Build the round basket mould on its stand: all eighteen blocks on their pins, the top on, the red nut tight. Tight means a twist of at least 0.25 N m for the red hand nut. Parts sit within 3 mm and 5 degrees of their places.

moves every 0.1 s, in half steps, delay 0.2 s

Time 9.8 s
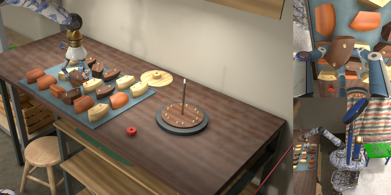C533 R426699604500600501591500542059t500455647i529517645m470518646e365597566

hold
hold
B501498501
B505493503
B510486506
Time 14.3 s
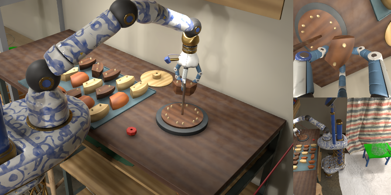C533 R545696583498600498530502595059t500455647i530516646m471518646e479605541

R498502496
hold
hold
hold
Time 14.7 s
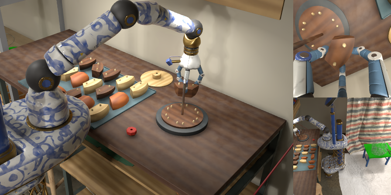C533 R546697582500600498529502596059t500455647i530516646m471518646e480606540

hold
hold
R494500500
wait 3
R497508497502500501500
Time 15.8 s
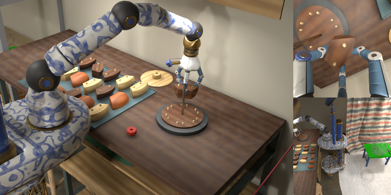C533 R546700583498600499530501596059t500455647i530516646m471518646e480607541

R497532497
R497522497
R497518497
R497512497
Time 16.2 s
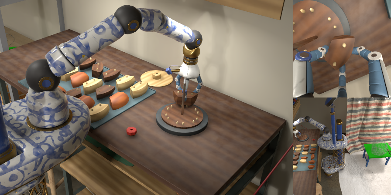C533 R546708583498600499530501596059t500455647i530516646m471518646e482611541

R494508498
R494504498
hold
hold
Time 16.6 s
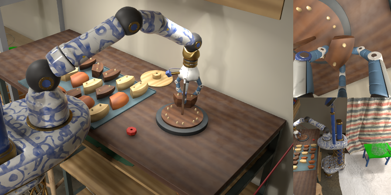C533 R546711582499600499529501596059t500455647i530516646m471518646e483612542

Rt500510498i498495499m504494498
Rt500501500i499500500m501500500
Rt500499500i501500500m499500500
Rt500499500i502500500m498500500
R497500497t500498500i503501500m498500500
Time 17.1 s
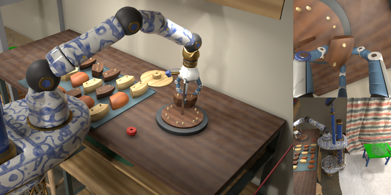C533 R546711583499600499529501596060t500454647i530517646m471519646e483612542

Rt500498500i503501500m497501500
Rt500495500i509505500m490505500
Rt500496500i509505501m491504501
Rt500499500
Rt500503500i503503500
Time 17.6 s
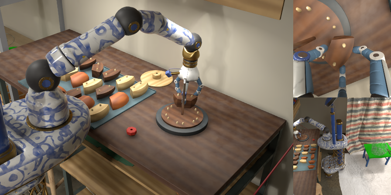C533 R546711583498600499529501596073t500449647i536520646m464522646e483612542

Rt500504500m498500500
Rm499500500
R497492497t500502500
R497480497
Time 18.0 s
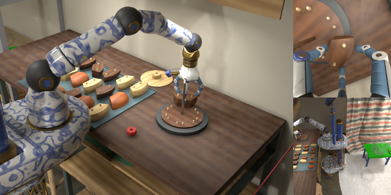C533 R546711583498600499530501596079t500451647i541524646m459524647e483612542

R496458499
R494436498
R485432502
R471446509
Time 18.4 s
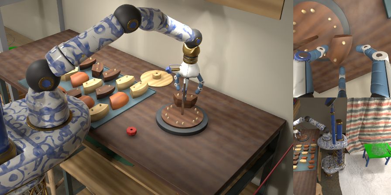C533 R546704583499600499530501596078t500452647i541524646m459524647e482610541

R446466516500494500500
R416482522500488500500
R390492525500482500500
R376498526500472500500
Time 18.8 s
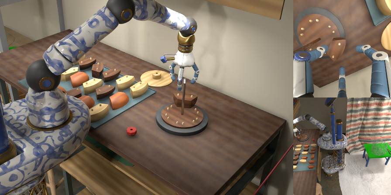C533 R538695585499600499527501596078t500452647i541524646m459524647e477601540

R368500525502464501500
R365502523502462501500
R367504518502460501500
R366508516499458502500
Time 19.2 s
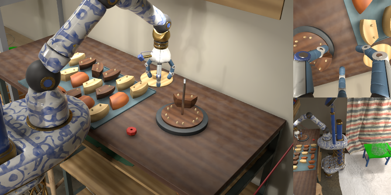C533 R513694591500600500507500600078t500452647i541524646m459524647e464589540

R365510514499458502500
R365512512502458501500
R364512506502460501500
R365512502502460501500
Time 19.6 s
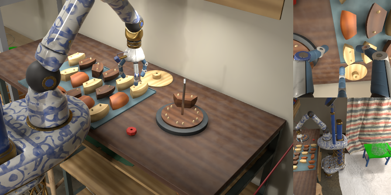C533 R485696595500600499477501597078t500452647i541524646m459524647e453581540

R367512500499460502500
R364514497499458502500
R365514493502460501500
R365512493502462501500
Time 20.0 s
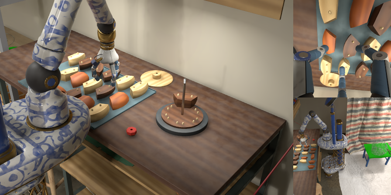C533 R458699596500600500450501586078t500452647i541524646m459524647e443576541

R373512490499468502500
R386512490499478502500
R406514492502486501500
R430516495502492501500
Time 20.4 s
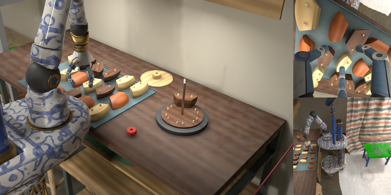C533 R431702595500600500430501571078t500452647i541524646m459524647e433574543

R454516494
R473512497
R487510497
R494506498
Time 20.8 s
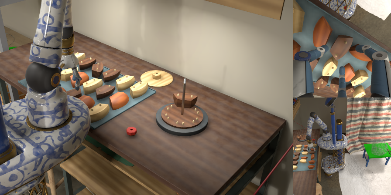C533 R418704594500600500426500568078t500452647i541524646m459524647e428575547

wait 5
R498502499
hold
hold
hold
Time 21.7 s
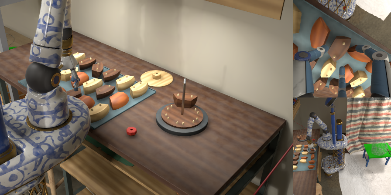C533 R417705594500600500426500568078t500452647i541524646m459524647e427575548

R500514500t500501500i499499500m501499500
R500530500t500505499i494496499m506496499
R500542500t500502500i498499500m502499500
R498546499500500497500t500504500i496497500m505498500
R498542499t500501500i500500501m500500501
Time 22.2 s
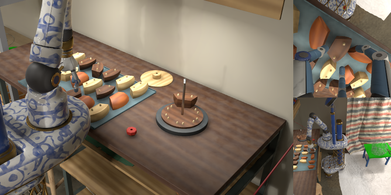C533 R417708595500600500426500568075t500454647i539523646m461523646e428577551

R498532499t500501500
R498516499
Rm499500500
hold
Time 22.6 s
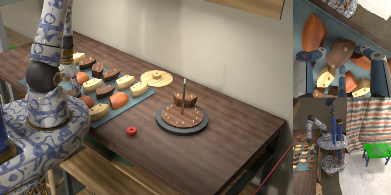C533 R417716595501600500426500568070t500456646i537521647m463521647e426581558

hold
Rt500505500i495497500m505497500
hold
Rt500501500i499499500m502499500
Rt500506499i493495498m507496498
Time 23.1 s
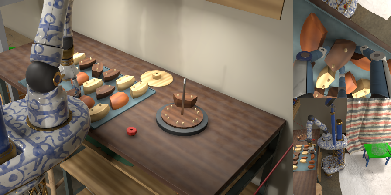C533 R417717595501600500426500568068t500458647i536521647m464521647e426581558

Rt500512497i485491495m514491495
Rt500517495i480488493m519488493
Rt500517496i483488495m515489495
Rt500518495i488487495m511489496
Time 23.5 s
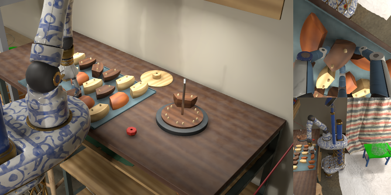C533 R417717595501600500426500568063t500458647i533521646m468520646e426581558

R498492499t500517496i490486496m509488497
R498480499
R500460497
R500436497i491485496m508487496
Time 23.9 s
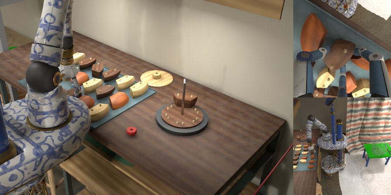C533 R417716595501600500426500568059t500458646i529520645m471519645e426581558

R510428495
R527438494
R555460492i492485496m507487497
R587478489
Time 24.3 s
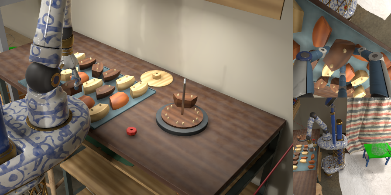C533 R419703594501600500426500568059t500457646i530519645m471519645e427575548

R611488486500498500500
R625492482i492485496m506487497
R632494480500498500500
R633494479500496500500i493485497m505487497
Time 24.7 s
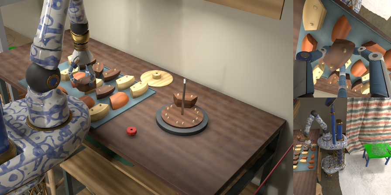C533 R438698592500600500426500567059t500456647i530519645m471518646e433572539

R633492476
R634492474501496498500
R633492473i494485496m504487497
R631492472500498497500
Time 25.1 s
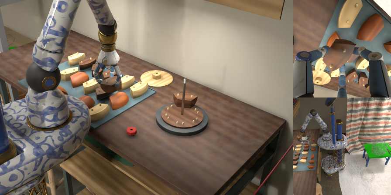C533 R466697588499600500424500565059t500456647i530518646m471517646e443574534

R631494472500498497500
R630496470500496497500
R624498471
R612498473501498498500
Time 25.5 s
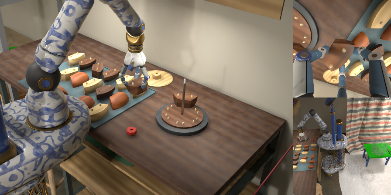C533 R493695582500600500423500564059t500456647i530518646m471517646e454578530

R592502477m503487497
R567506482
R546508487
R526508491
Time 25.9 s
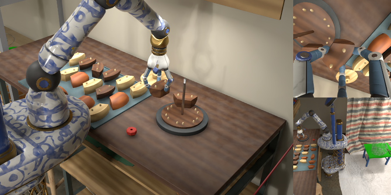C533 R516695577500600500422500563060t500455647i530518646m470517646e466585527

R512506495
hold
R498500499
hold
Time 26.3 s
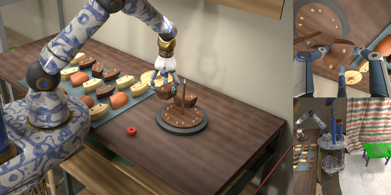C533 R521696576500600500422500563060t500455647i530517646m470516646e470588527

hold
R498514496498494496500
R498530493495490493500
R498546493e528532517
R500552494500498497500
